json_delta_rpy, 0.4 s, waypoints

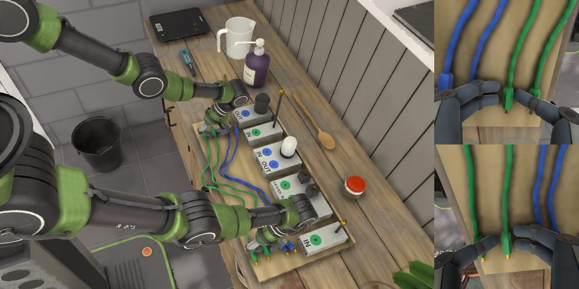R 547 -225 19, -2 -3 -100, 100 -6 -2, 21, tips 0 -20 129, 12 18 131, -12 18 131. L 553 257 18, -1 4 -100, -100 6 1, 21, tips 0 19 129, 12 -19 131, -12 -19 131. Base. Camera 259 -512 1099, 21 54 -81, 94 -35 2

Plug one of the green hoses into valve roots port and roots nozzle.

{"right": {"position": {"x": -1.2, "y": 0.2, "z": 0.6}, "thumb": {"thumb_x": 0.0, "thumb_y": -0.2, "thumb_z": 0.1}, "index": {"index_x": 0.0, "index_y": 0.3, "index_z": 0.1}, "middle": {"middle_x": 0.0, "middle_y": 0.3, "middle_z": 0.1}}, "left": {"position": {"x": -0.3, "y": 0.1, "z": 0.2}, "grip": 0.17, "thumb": {"thumb_x": 0.0, "thumb_y": 0.2, "thumb_z": 0.6}, "index": {"index_x": 0.0, "index_y": -0.3, "index_z": 0.1}, "middle": {"middle_x": 0.0, "middle_y": -0.3, "middle_z": 0.1}}, "base": {"forward": 0.1, "left": 0.0, "turn_left": 0.0}}
